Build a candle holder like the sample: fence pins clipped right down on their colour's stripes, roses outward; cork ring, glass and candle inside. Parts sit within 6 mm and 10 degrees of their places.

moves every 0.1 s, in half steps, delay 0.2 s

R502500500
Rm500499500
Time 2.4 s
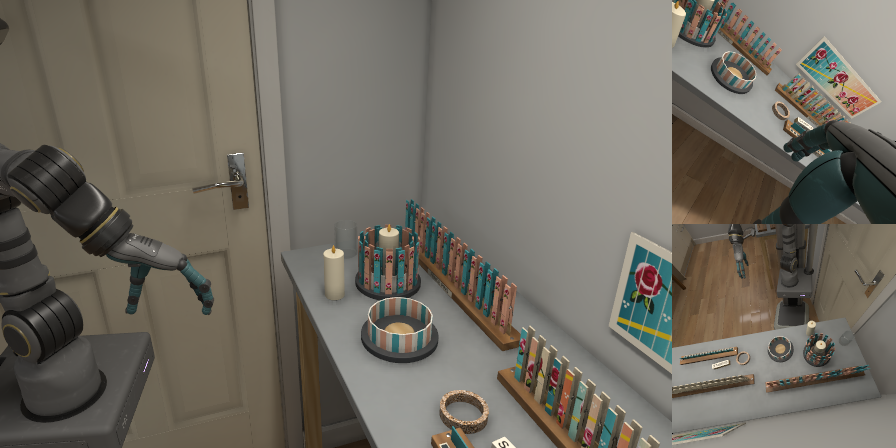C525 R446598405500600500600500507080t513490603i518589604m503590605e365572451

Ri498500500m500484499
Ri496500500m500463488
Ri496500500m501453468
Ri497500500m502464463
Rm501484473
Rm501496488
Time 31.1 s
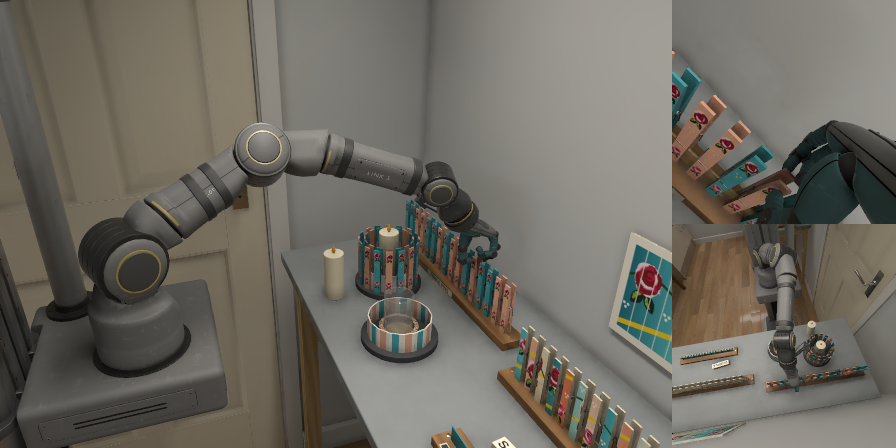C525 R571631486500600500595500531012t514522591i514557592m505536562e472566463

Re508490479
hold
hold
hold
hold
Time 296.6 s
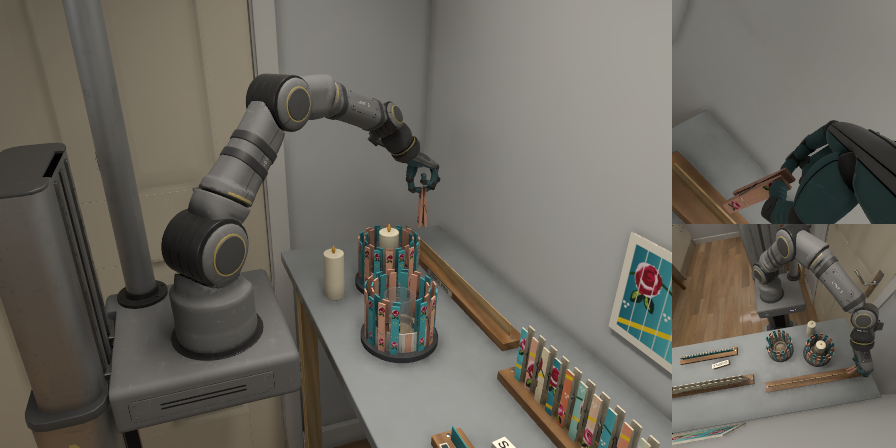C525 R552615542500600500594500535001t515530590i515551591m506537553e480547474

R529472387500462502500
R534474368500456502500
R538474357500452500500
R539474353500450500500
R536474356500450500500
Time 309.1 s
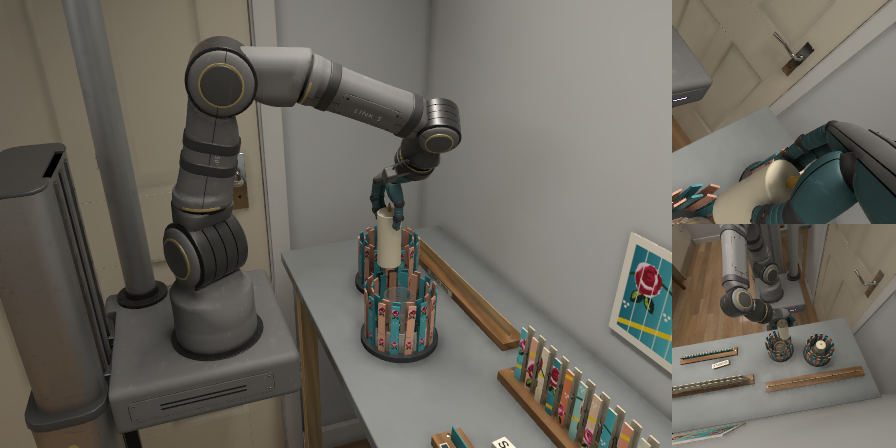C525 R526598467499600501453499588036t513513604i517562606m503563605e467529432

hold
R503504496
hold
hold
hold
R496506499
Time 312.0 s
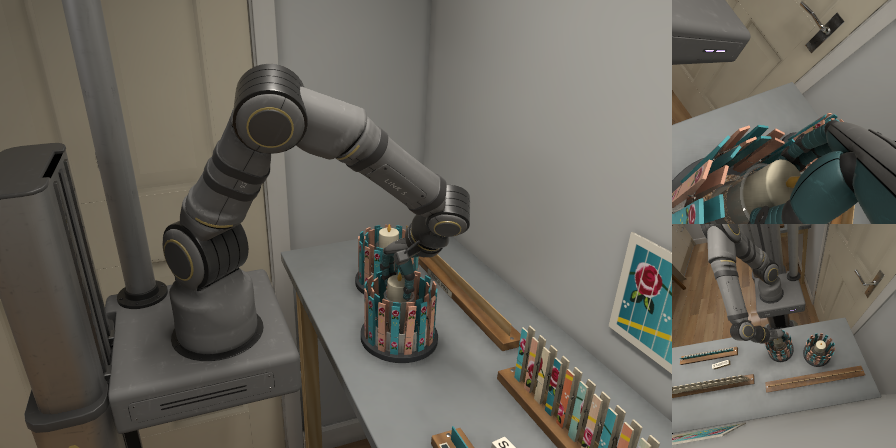C525 R529628461500600500453500588041t513511605i517565606m503565605e483537420

R500480500
R500460500t500499500i500502500m501503500
R502434498t500493500i500507500m501507500
R505416495t500488500i500512500m500513500
R514410480t500484499i500513500m500516500
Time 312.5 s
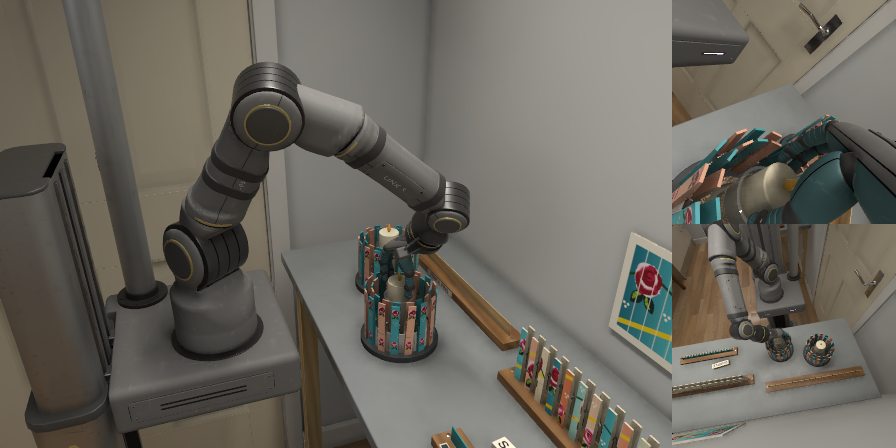C525 R529626461500600500453500588051t513507605i518571606m503571605e482536421

R523414462500500500500t500488498i500509499m500513500
R540418434i500507499m500507500
R553422412e509510471
R550434414t500499500e516516466
R539452430
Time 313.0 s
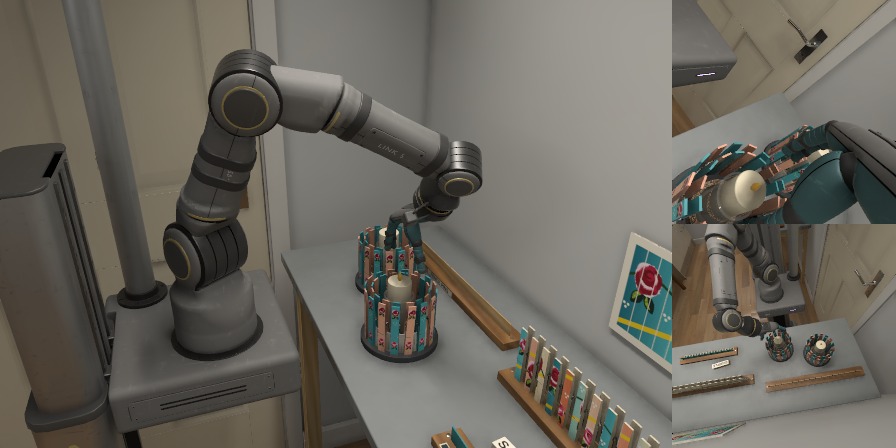C525 R532609456500600500453500588080t513490603i518587605m503589605e476533424

R524474460
R511488482
hold
hold
hold
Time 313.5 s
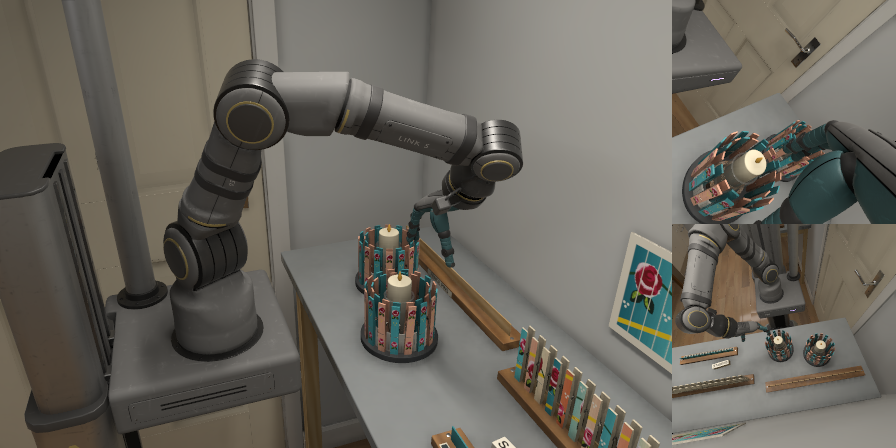C525 R539599444500600500453500588080t513489603i518588605m503590605e479535419

hold
hold
hold
hold
hold
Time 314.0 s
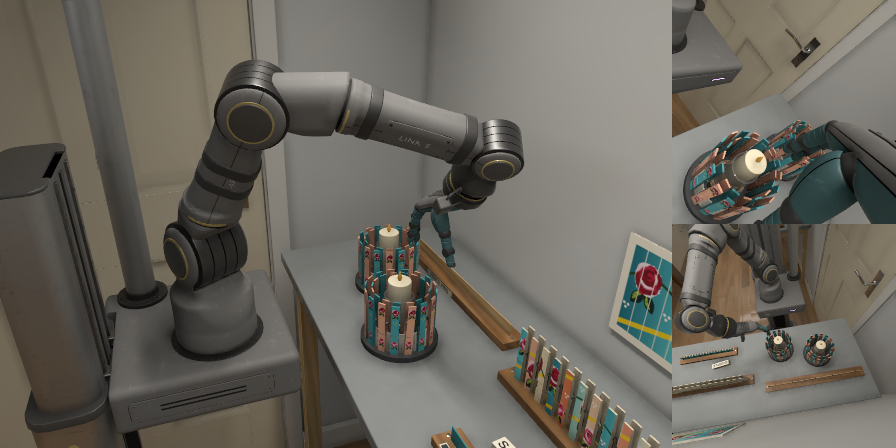C525 R540599443500600500453500588080t513489603i518588605m503590605e479535419

hold
hold
hold
hold
hold
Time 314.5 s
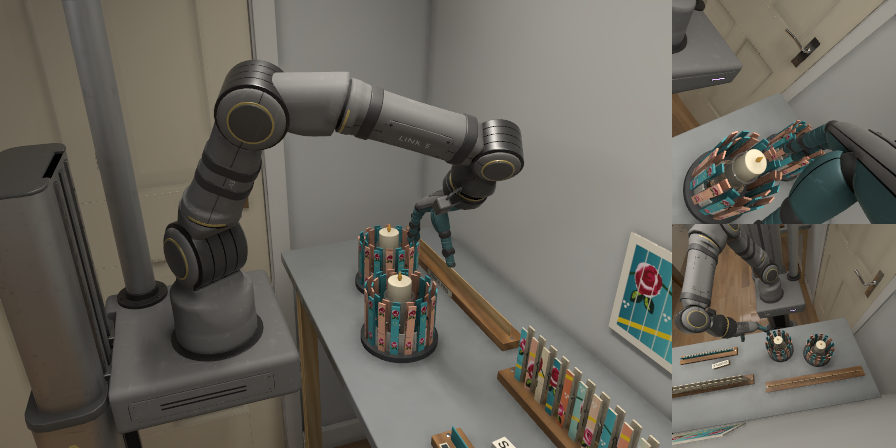C525 R540599443500600500453500588080t513489603i518588605m503590605e479535419

done
